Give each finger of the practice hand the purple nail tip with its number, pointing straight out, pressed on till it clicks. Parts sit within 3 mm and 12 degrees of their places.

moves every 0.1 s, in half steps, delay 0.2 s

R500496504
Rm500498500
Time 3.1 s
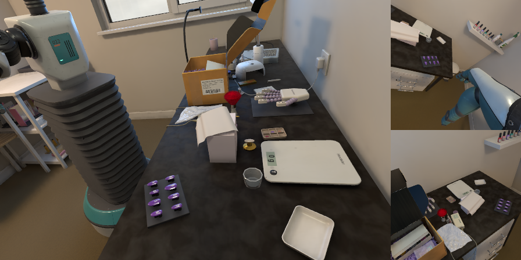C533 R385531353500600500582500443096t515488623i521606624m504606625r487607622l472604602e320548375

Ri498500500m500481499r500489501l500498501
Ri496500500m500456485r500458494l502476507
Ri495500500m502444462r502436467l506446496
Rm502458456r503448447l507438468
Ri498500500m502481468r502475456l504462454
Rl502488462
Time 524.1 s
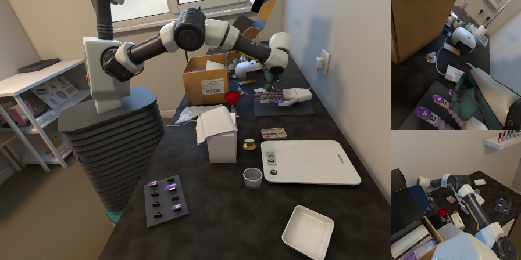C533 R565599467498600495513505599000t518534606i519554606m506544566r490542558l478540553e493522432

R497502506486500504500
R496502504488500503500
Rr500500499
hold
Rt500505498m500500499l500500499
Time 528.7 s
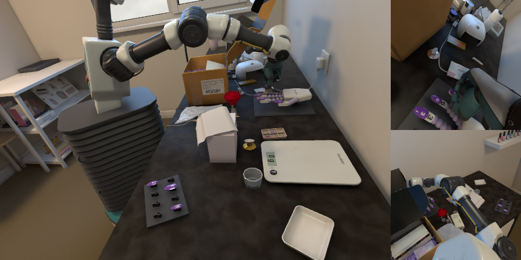C533 R566599467494596474512526596000t519534606i519554607m506544564r490542557l479541552e496521440

hold
Ri500499499
Rm500500501l500500501
Rr500500501
Rt499504499m500500502
R497508506
Rt499503499r500499501l501499501
Ri500500501m500500501
Rm500500501r500500501
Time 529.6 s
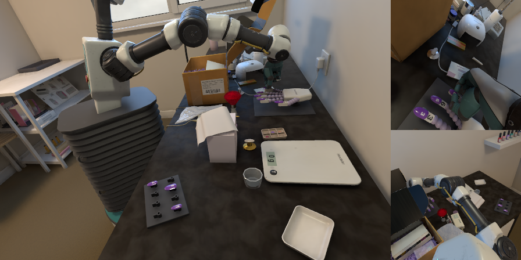C533 R566598467494596474512526596000t518534606i519554607m506544566r490542558l478541553e496521440

Rl500500501
Ri500500499m500500501
hold
Rr500500501
hold
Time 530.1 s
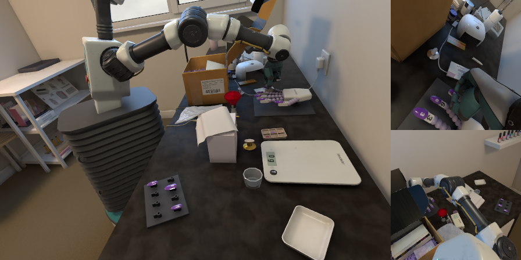C533 R566598467494596474512526596000t518534606i519554607m506544567r490542560l479540554e496521440

hold
R495508507
hold
hold
hold
R495508507
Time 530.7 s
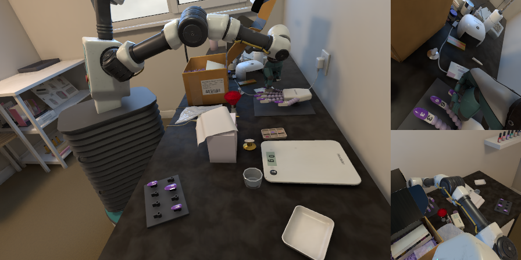C533 R566598468494596474512526596000t518534606i519554607m506544567r490542560l479540555e496521440

hold
hold
R497508506
hold
hold
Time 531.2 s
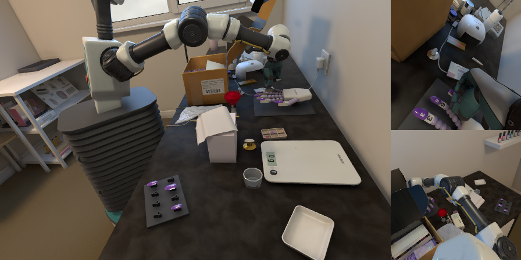C533 R566598468494596474512526596000t518534606i519554607m506544567r490542560l479540555e496521440

hold
hold
hold
hold
hold
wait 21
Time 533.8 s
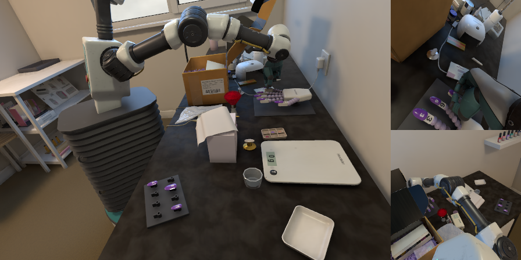C533 R566598468494596474512526596000t518534606i519554607m506544567r490542560l479540555e496521441

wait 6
Rt500505499i500498500r499500499
Ri500497499m500500498r499500498l500501498
Rm500500497r500501497
Ri500498499m500501498
R498496500500500500500r500500499
hold
R498498502t500505498
hold
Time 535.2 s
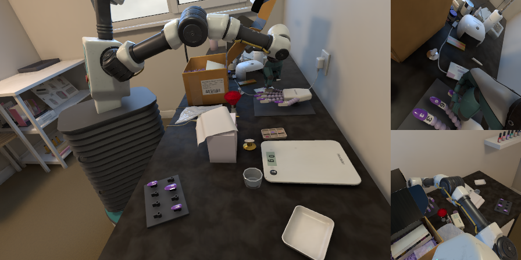C533 R566598468494596474512526596000t518534606i519552606m506545565r490543558l478541553e496521441

Ri500499500
Rt500502500i500498500
R496496498t500503499m500500499
Ri500497499r500501499l500500499
Rt500503499
